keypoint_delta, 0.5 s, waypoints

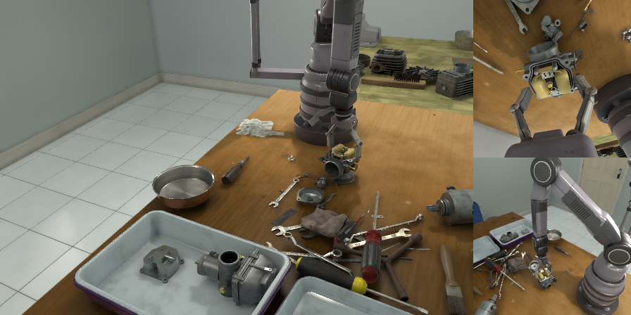R 252 536 956, 12 99 12, -69 -1 72, 70. Camera 628, -2 50 87, 100 5 0

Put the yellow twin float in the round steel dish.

R500500500490499511511500489
